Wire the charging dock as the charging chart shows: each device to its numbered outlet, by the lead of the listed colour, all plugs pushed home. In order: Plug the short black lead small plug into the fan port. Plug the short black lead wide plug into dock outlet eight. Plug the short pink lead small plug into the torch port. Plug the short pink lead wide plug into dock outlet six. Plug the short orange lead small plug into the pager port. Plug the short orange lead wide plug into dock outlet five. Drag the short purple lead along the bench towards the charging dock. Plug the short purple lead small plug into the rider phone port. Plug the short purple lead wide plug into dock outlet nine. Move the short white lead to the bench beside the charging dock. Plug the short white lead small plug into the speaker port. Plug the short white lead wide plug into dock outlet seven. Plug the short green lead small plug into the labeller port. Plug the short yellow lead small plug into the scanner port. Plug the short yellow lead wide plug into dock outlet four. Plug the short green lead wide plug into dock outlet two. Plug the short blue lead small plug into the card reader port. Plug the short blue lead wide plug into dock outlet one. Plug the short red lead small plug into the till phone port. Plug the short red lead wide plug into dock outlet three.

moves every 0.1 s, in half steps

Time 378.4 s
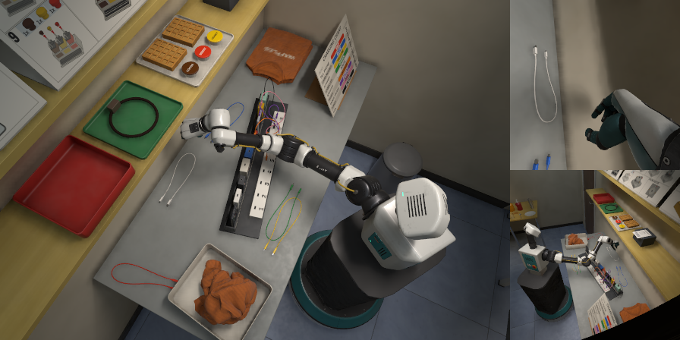C563 R441785435482588544404495472012t515527624i515565626m506543574r490540566l479539560e542780418

E382444
E386446
E409457
hold
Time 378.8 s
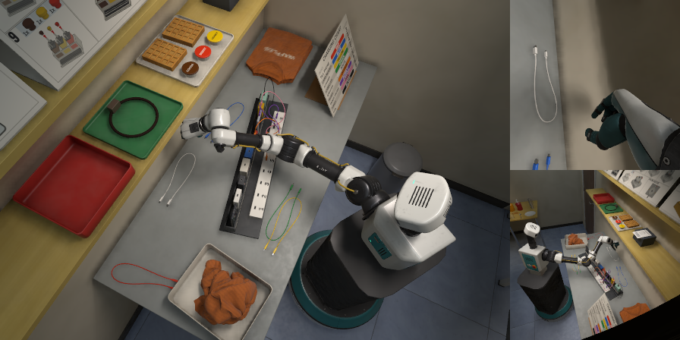C563 R441785435482588544404495472012t515527624i515565626m506543574r490540566l479539560e542780418

hold
hold
hold
hold
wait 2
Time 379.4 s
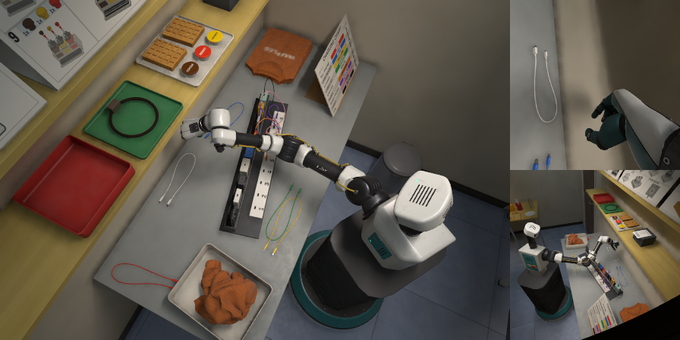C563 R441785435482588544404495472012t515527624i515565626m506543574r490540566l479539560e542780418

R502528499498496497500i500499500
R497564500496492491500t500505499i500495498r500501499l500500499
R493596500495490489500t500503500i500498500r500501500l501500500
R492606499493490490500t500504499i500496499l501500500
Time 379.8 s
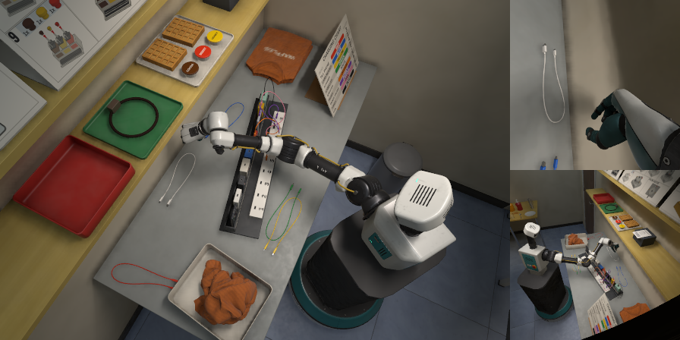C563 R440796435485590542405499468008t515530624i516562624m506543574r490540566l479539559e543783418

R492606499492492493500t501507498i501493498m500500497r500500498l500500498
R494594499492492496500t500500501i500501501m500500501r500499500l500500501
R496576498493494500500t500501500i500499500m500500501l499500500
R500556500496496501500t500505499i500495499m500500499r500501498l500500499
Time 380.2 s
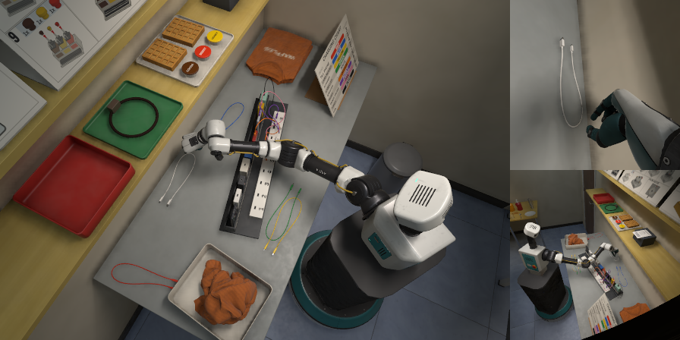C563 R438816435486592536407501463005t515533624i516561625m506543574r490540566l479539559e543788416

R502532499t500498500i499502500m500500501r500501501l501500500
Rt500497501r500500501l501500501
R503498498498500501500r500500502
hold
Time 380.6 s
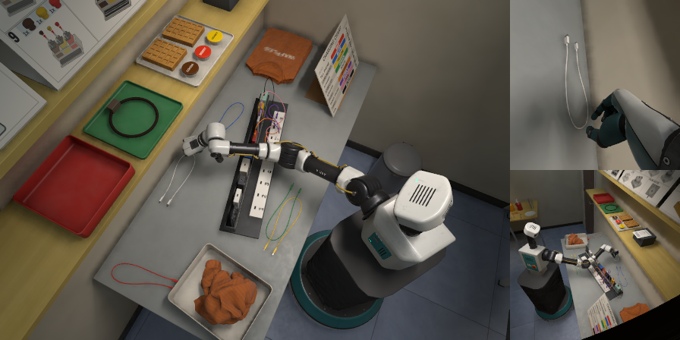C563 R437820435486593535408500462006t515531624i515561625m506543575r490540566l479539560e544789416

hold
hold
R502516503500502500500
R499538508500506500500
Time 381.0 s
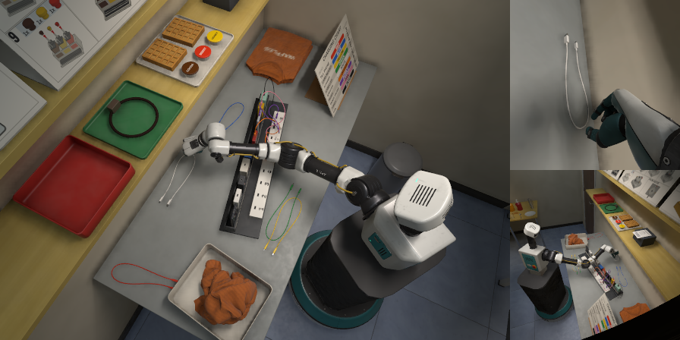C563 R437823436486593534407500463007t515531624i515562625m506543575r490540566l479539560e544790415

R498552511500508500500
R497548510501506502500
R500542507503504500500
R503534500
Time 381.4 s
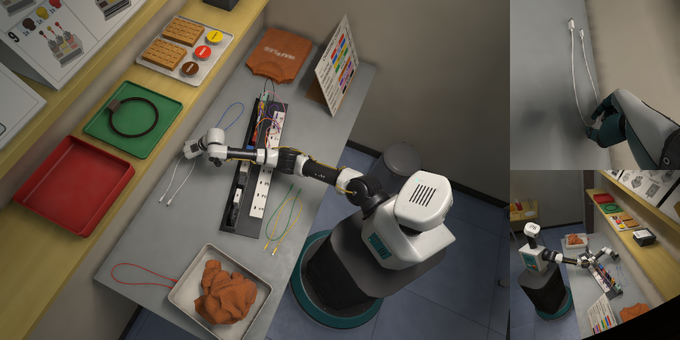C563 R436833438488593535406500466007t515531624i515562625m506543575r490540566l479539560e542793411

R504518499
hold
hold
Rt500505500i500497500
hold
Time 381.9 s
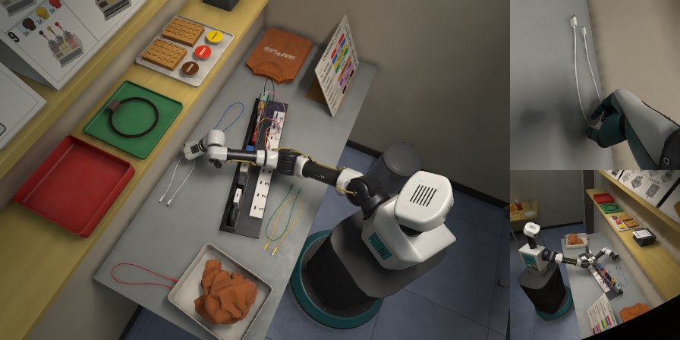C563 R436834438487592536406500466007t515531624i515562625m506543575r490540566l479539560e542794410

Ri500496500
Rt500504500i500495500
Rt500504500
R506498501i501494500
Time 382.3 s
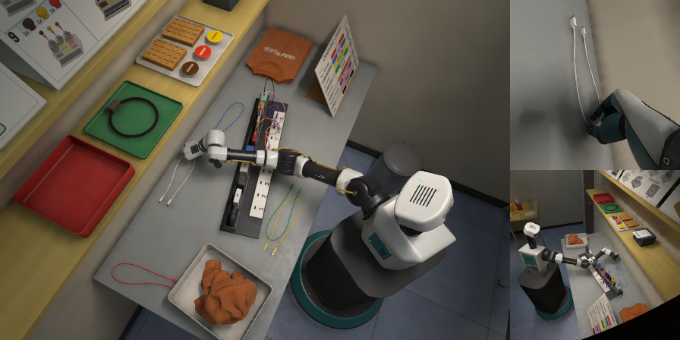C563 R436834438487592536406500466000t515537624i516559626m506543575r490540566l479539560e542794410

Rt500504500i501493499
Rt500504500i501493499
R506500498t500504500i501493499
Rt500505500
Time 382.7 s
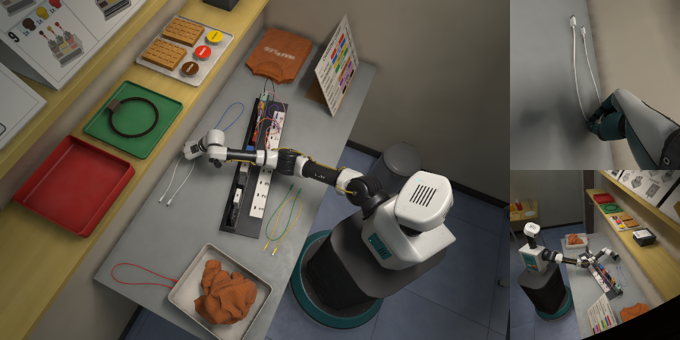C563 R436834438487592536406500466000t515541625i516554626m506543575r490540566l479539560e542794410

R506498498t500505500i501494499
Rt500505500i501494498
Rt501503499
Rt501508497i502490497m500500498r500500498l500500499
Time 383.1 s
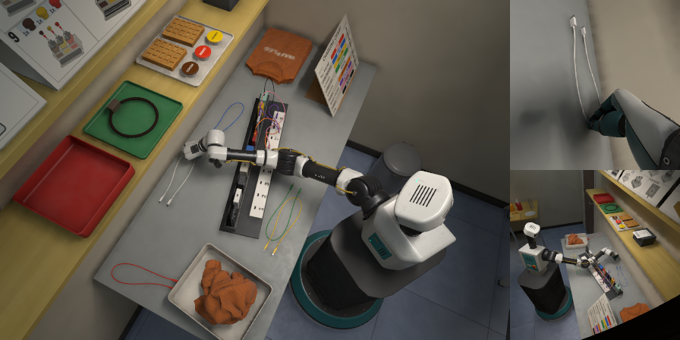C563 R436834438487592536406500466000t515542626i516553626m506543575r490540566l479539560e542794410

Rt502515495i503483494m500500497r500500497l500500497
Rt502516494i503482493m500500497l501500497
Rm500500497r500500497
Rm500500497r500500497l501501497
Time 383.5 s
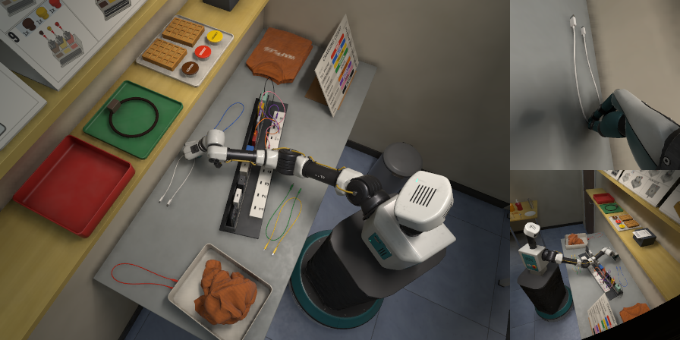C563 R436834438487592536406500467000t514543625i519551626m506543571r490540563l479539557e542794410

Rm500500497
Rm500500497r500500497
Rm500500497r500500497l500500498
Rm500500497l500500498
R504496499m500500497r500501497l500500498
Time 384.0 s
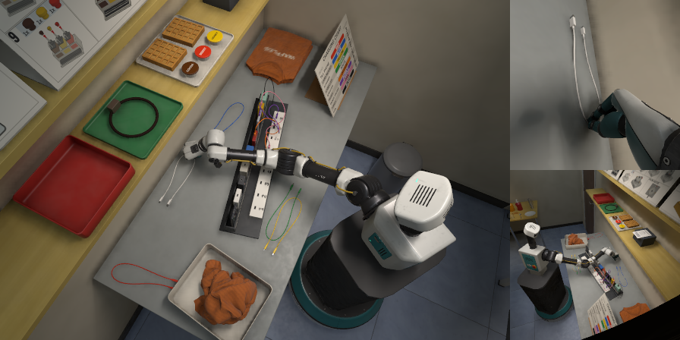C563 R436834438487592536406500467000t514543625i520551626m506543567r490540559l479540553e542794410

R506494498m500500497l500501498
R505490496m500501498
R506484498r500501499
R504472499m500501499l500501499
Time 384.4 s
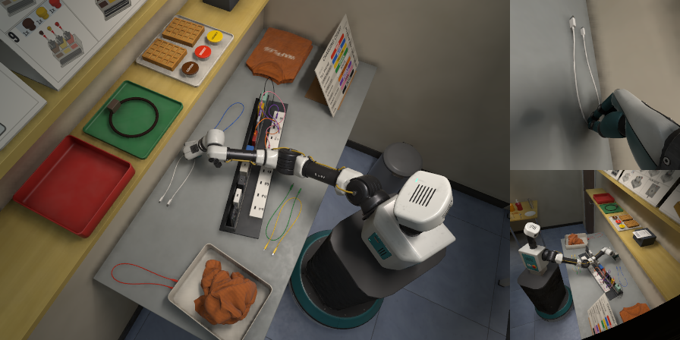C563 R436833438488593536406500466000t514543625i520551626m506544564r490541557l478541551e542794411

R504462499m500501499r499501499
R504454499r499501499
R504448499t501507497i498493497m501500500r500501500l500500501
R504448499m500499503r500500502l501499502
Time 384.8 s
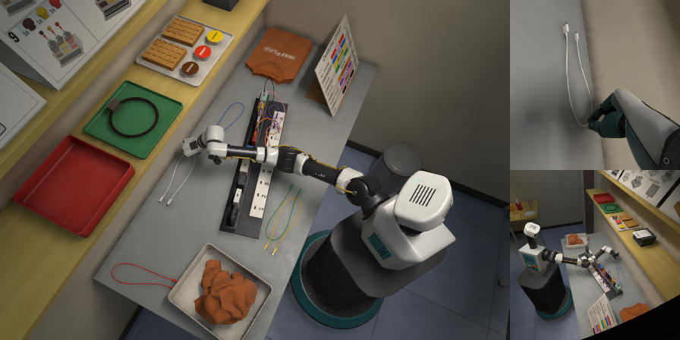C563 R436825438487592536406500466000t514543625i519551626m506545563r490542556l478542551e541791412

R506456498i499492497m500499504r500499504l501499503
R506470498t501507498i500493498m500500501r500500501l501499501
R504482499t502505498i501495498m500500501r500500501l500500501
Rm500500501r500500501l500500501
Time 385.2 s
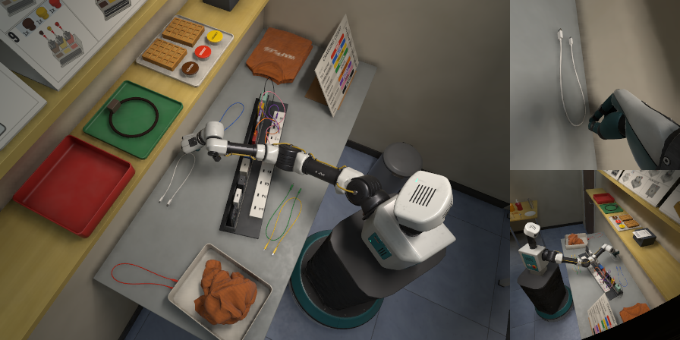C563 R436820438487593536406500466000t513541625i517552626m506544565r490542559l479541553e541789412

Rt502504498i501497499m500500503r500499502l500499502
Rt501502499i500502500m500500505r500499504l501499503
Rt501502499m500500505r500499504l501499504
Rt501503499m500500504r500499504
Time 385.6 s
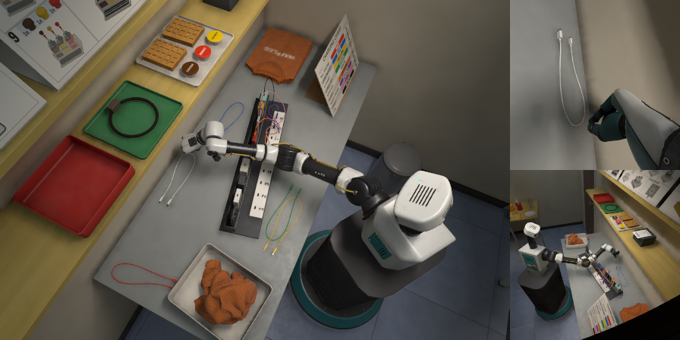C563 R436820438488593536406500466000t514539625i517550625m506544570r490541562l479540556e541789412

Rt501504499i500501500m500500503l500499502
Rl500500501
Rr500500501l500500501
hold
hold
hold
Ri500502500
Rt501503499
hold
hold
Rt501504499
Ri500501500
hold
hold
Ri500502500
hold
hold
hold
hold
Rt501503499
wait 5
Rr500500499
Rl500500499
Rm500500499
hold
hold
R506496498497502500500
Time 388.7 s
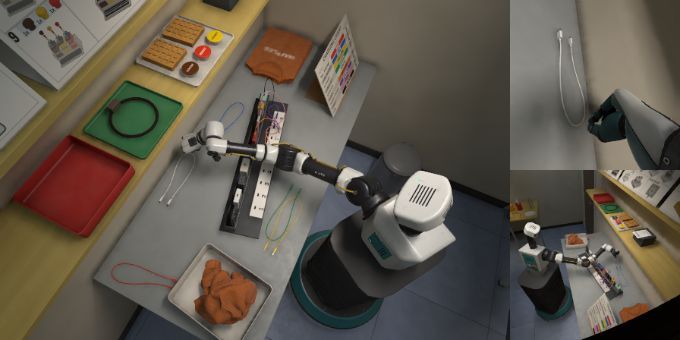C563 R436820438488593536406500467000t514539625i518550625m506544572r490540564l478539558e541789412

R504492499486512501500t500502499i500504501
R506488501472524503500t500495500i499510502m500500501r500500501l500500501
R507484502461534504500t500488500i498518502m500500502
R510482503454540504500t501487499i498518500r500500502
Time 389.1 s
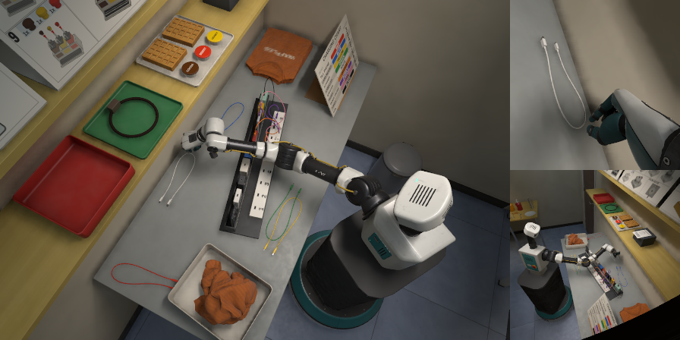C563 R437819438491598518401494484005t514532624i517559627m506544574r490540565l478539559e541788413

R510480503450542502500i498513499r500500501
R510480503448542501500t500496500
R511480502449542498500t500499500i499502499
R512478503449542498500t500501501
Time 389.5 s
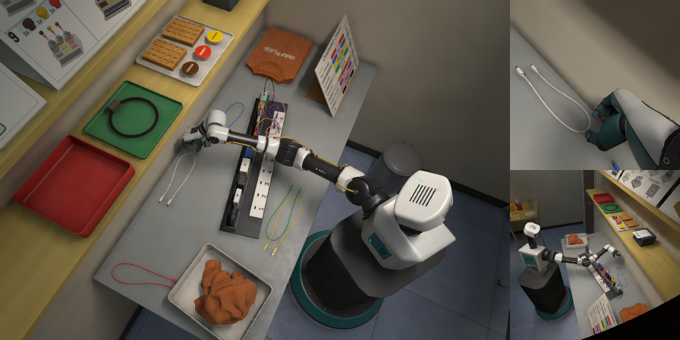C563 R438815437492599485401494516016t515525624i515568626m506544574r490540566l478539559e541784416

R514474502450540497500
R517472500454540494500
R518470497458536493500
R516470495465528493500
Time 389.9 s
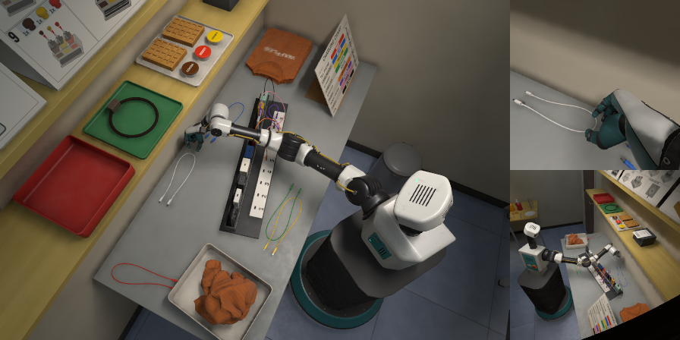C563 R439810436488590459409506541015t515527625i515568626m506544574r490540566l478539559e544781420

R512478496479516495500t500501500
hold
hold
hold
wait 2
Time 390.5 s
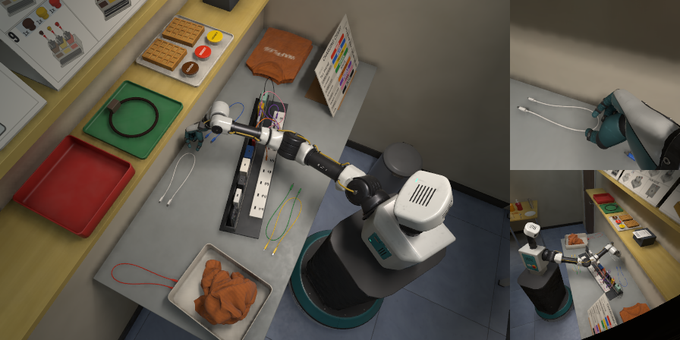C563 R440809436487588454411511544014t515527625i515568626m506544574r490540566l478539559e544779420

R508496497
hold
R509496499
hold
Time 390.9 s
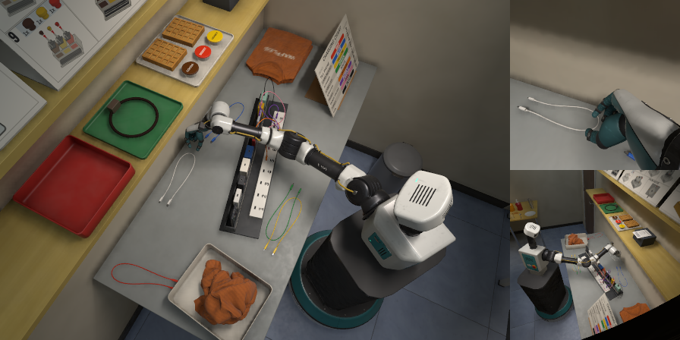C563 R440809436487588454411511544014t515527625i515568626m506544574r490540566l478539559e544779421

hold
hold
R506490498
R506476498e495484494
R506460498e495468489
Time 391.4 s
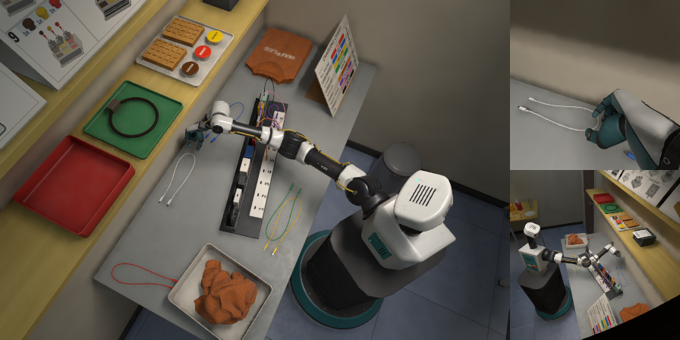C563 R440808436488588454411511544014t515527625i515568626m506544574r490540566l478539559e544778421

R506452498e493460483
R508468497e490470483
hold
hold
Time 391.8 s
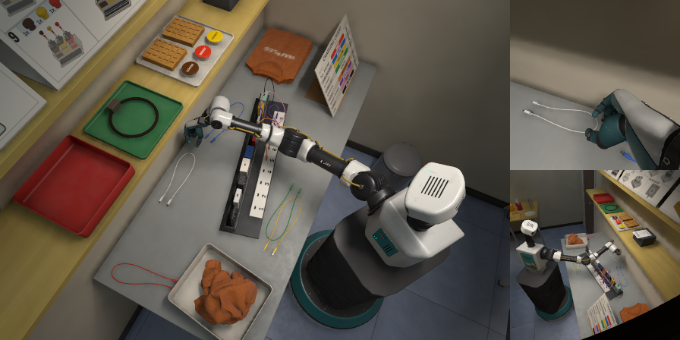C563 R441801436487588454411511544014t515527625i515568626m506544574r490540566l478539559e544772419

hold
hold
hold
hold
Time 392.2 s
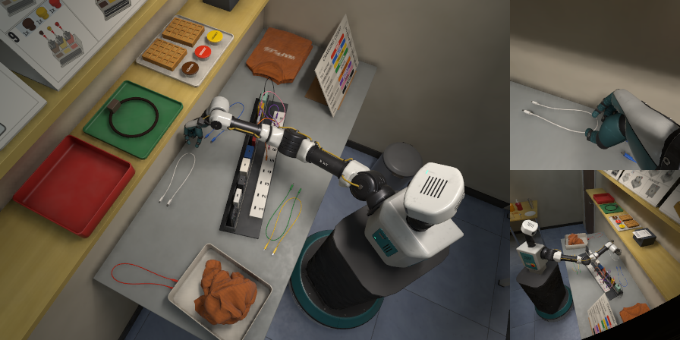C563 R440801436487588454411511544014t515527625i515568626m506544574r490540566l478539559e544772419

hold
hold
B501500501
B502501502
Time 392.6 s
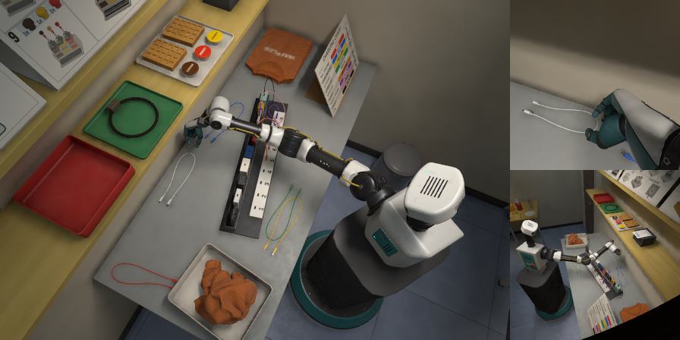C563 R440801436487588454411511544014t515527625i515568626m506544574r490540566l478539559e543772419

B502501503
B502501504
B502501505
B503502505
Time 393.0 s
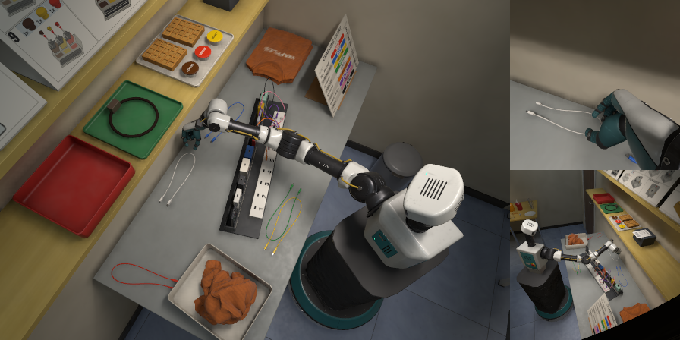C563 R438801432488588453410511543014t515527625i515568626m506544574r490540566l478539559e542772417

B503502505
R505496497 B504502506
B504502507
B504502507
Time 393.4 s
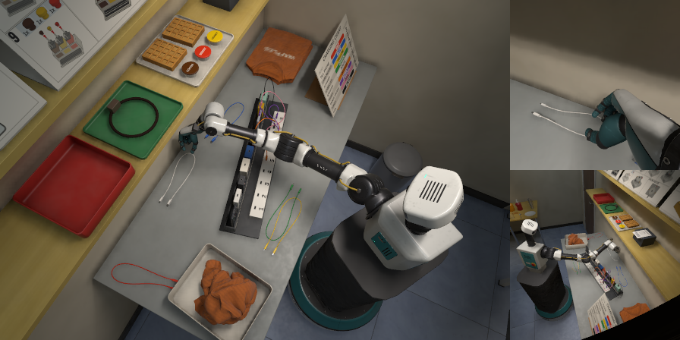C563 R435801427489588453410511542014t515527625i515568626m506544574r490540566l478539559e539772414

B504502507
B505502508
B505503508
B505503508
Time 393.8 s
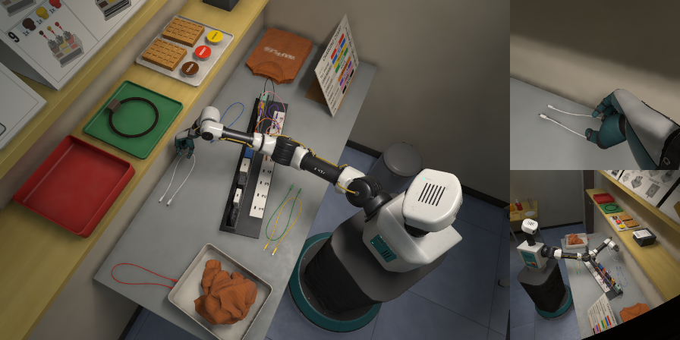C563 R432801421490588453409511540014t515527625i515568626m506544574r490540566l478539559e536772410

B505503508
B505502509
B505502509
B505503509
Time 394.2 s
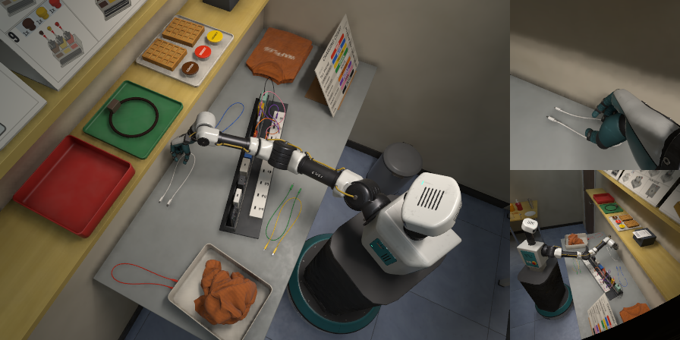C563 R429801414491588453408511537014t515527625i515568626m506544574r490540566l478539559e533772406

B505503508
B505503508
B505502507
B505502507
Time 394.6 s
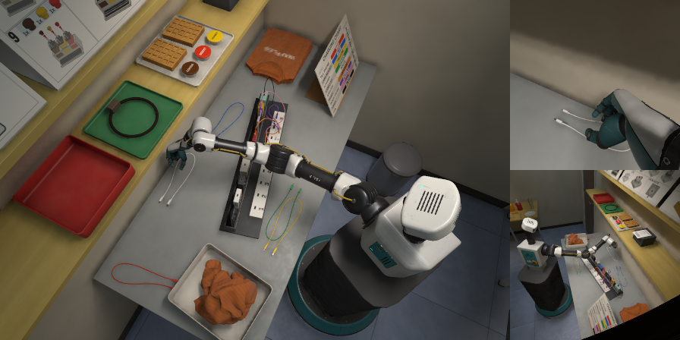C563 R426801408492588453407511535014t515527625i515568626m506544574r490540566l478539559e530772401

B504502507
B504502507
B504502506
B503502505
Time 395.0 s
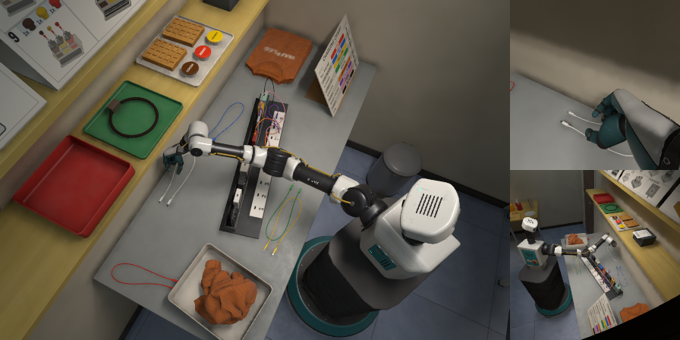C563 R423801402493588452406511534014t515527625i515568626m506544574r490540566l478539559e528772398

B503502505
B502501504
B502501503
B501501503
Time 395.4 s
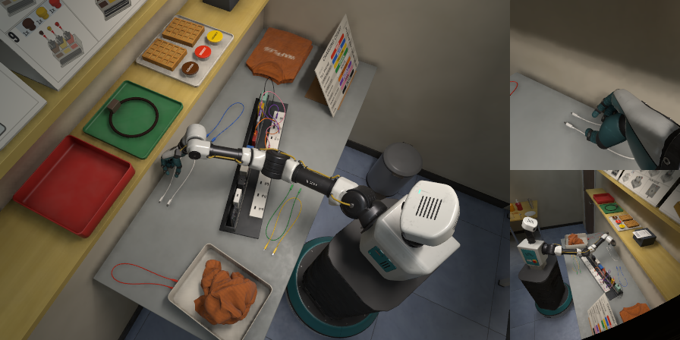C563 R422801399494588452406511533014t515527625i515568626m506544574r490540566l478539559e527772396

hold
B501500501
B501500501
B504501505
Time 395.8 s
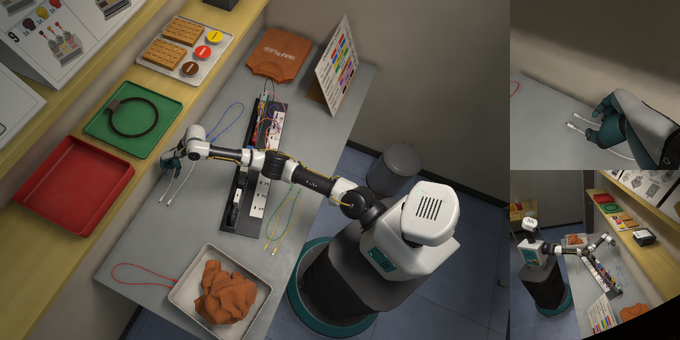C563 R421801398494588452406511532014t515527625i515568626m506544574r490540566l478539559e526772395

B506503510
B505503509
hold
hold
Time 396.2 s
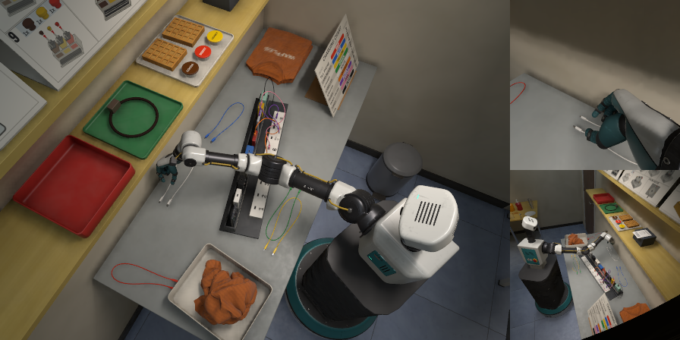C563 R419801391495588452405511530014t515527625i515568626m506544574r490540566l478539559e524772391

hold
hold
hold
hold
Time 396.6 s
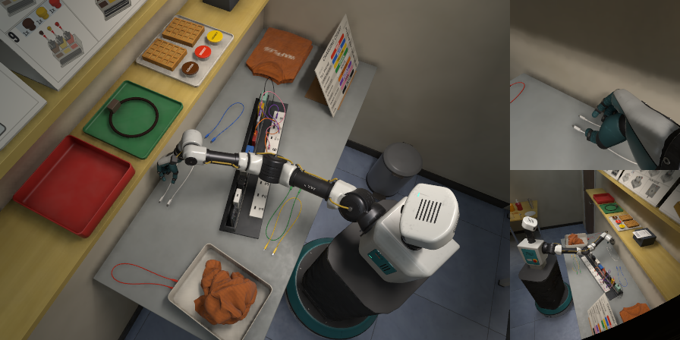C563 R419801392495588452405511530014t515527625i515568626m506544574r490540566l478539559e524772391

hold
hold
hold
R505524497504504503500
R507552496505508504500
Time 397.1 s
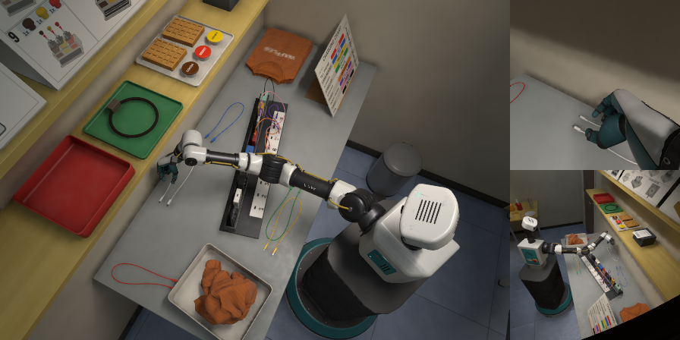C563 R419803392494588453406510531014t515527625i515568626m506544574r490540566l478539559e524773392

R507572496506508508500
R505568497504508512500
R507564496500508513500
R508550498496506513500
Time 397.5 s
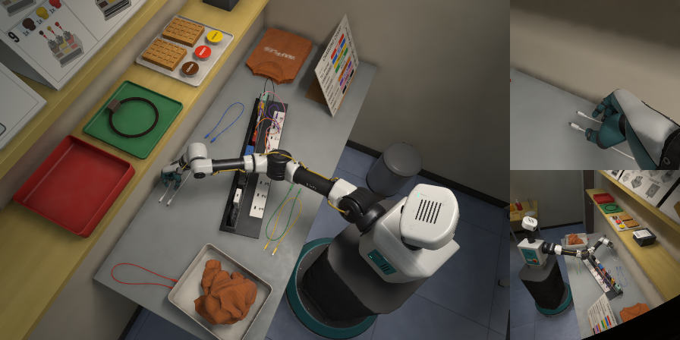C563 R419817392486589456407503537014t515528625i515568626m506544574r490540566l478539559e531778398

R506526499497504511500
hold
hold
hold
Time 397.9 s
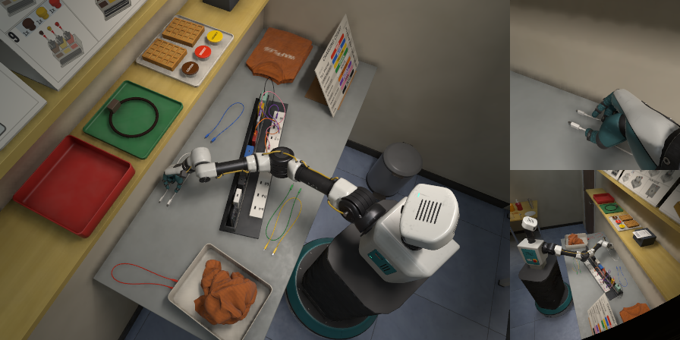C563 R419821392481587455408499538014t515528625i515568626m506544574r490540566l478539559e533778401

hold
R496514484494500501500
R488534468490500503500
R484550456488500504500
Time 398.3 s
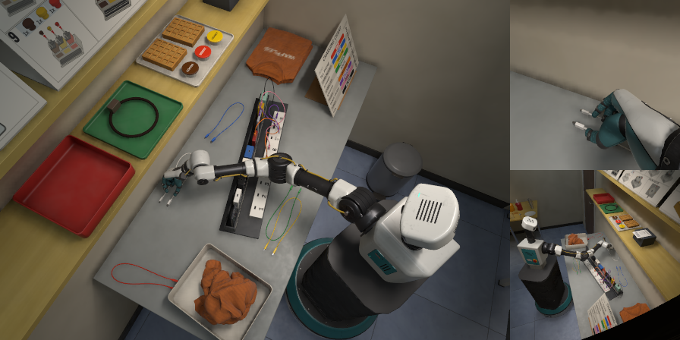C563 R417826388480585451408500538014t515528625i515568626m506544574r490540566l478539559e532782397

R484548461491502505500
R491544473
R499534485
R503518494
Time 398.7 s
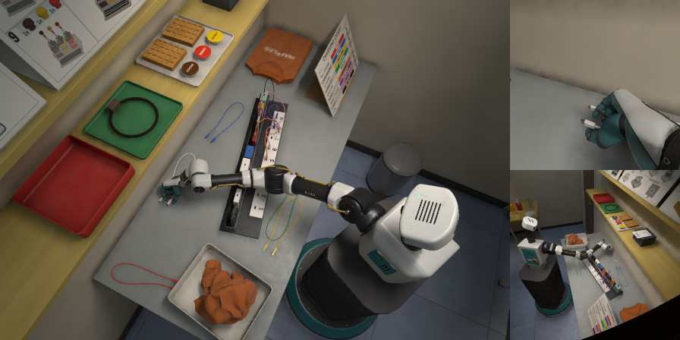C563 R414834383478583448408500539013t515528624i515568626m506544574r490540566l478539559e529789388

R505504497498500501500
hold
R504500500500500500500
hold
Ri499499500
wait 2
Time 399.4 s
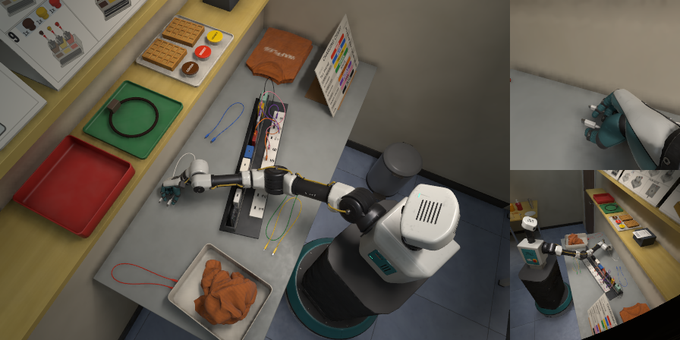C563 R414834383478582448408500539013t516527625i515567626m506544574r490540566l478539559e528789387

R506500499t499505500i500495500
R508498498502498499500
Rt499505500i500494500
Rt500505500i501494500
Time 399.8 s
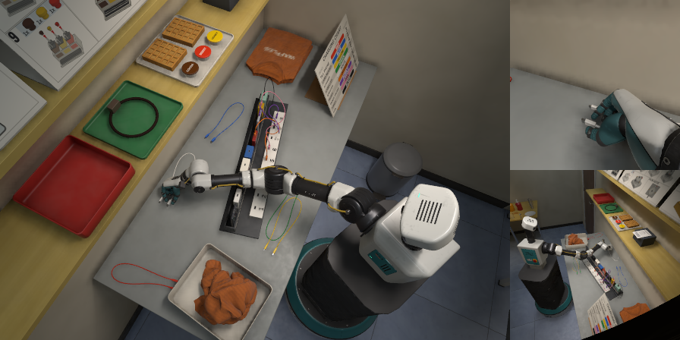C563 R414834383479583448407500538007t516532625i515562626m506544574r490540566l478539559e528789387

Rt499505500i501494500
Rt499505500i501493500
Rt499506499i501493499
Rt499506499i501493499
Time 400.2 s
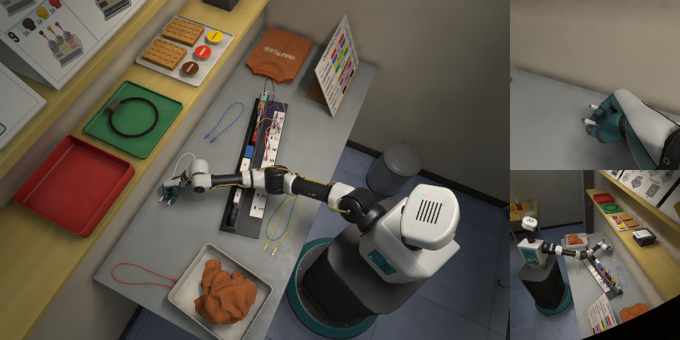C563 R415834383479583448407500538000t516535625i516556626m506544574r490540566l478539559e528789387

Rt499504499i501496499
Rt499508497i501492497m500500499r500500499l501500499
Rt500512496i502488496m500500497r500500497l501500497
Rt500514495i502488495
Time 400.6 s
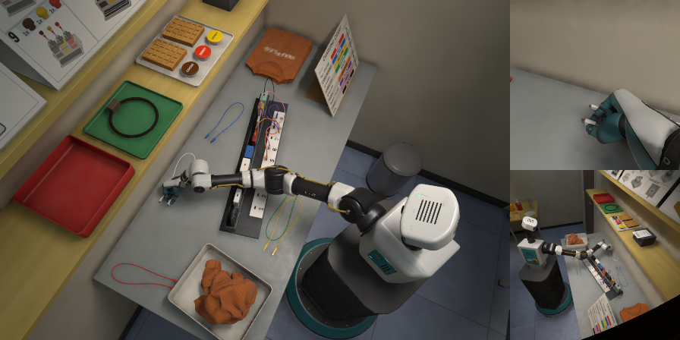C563 R415834383479583448407500538000t517536625i517554626m506544572r490540564l479539557e528789387

Rt500513496m500500497r500500497
Ri502488495m500500497r500500497l500500498
Rm500500497l501501498
Rm500500497r500500497l501501498
